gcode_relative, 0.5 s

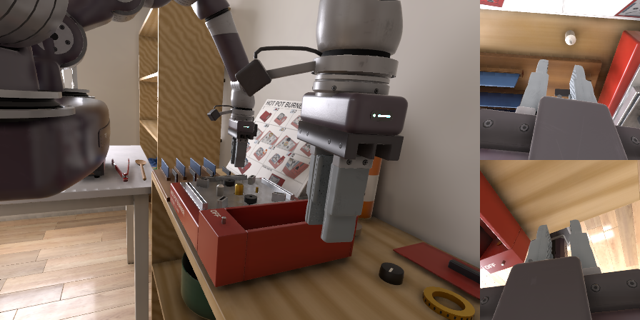R 352 -296 150, 0 1 -100, -23 -97 -1, 26. L 491 233 80, -2 0 -100, -12 -99 0, 30. Base. Camera 158 -492 262, 41 88 -22, 91 -41 7

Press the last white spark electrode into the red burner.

T1 G91 G1 X-0.5 Y-11.8 Z0.8 A0.0 B0.1 C-1.4 S25.8
T2 G91 G1 X20.5 Y-9.1 Z-26.3 A-0.1 B0.1 C1.2 S29.7
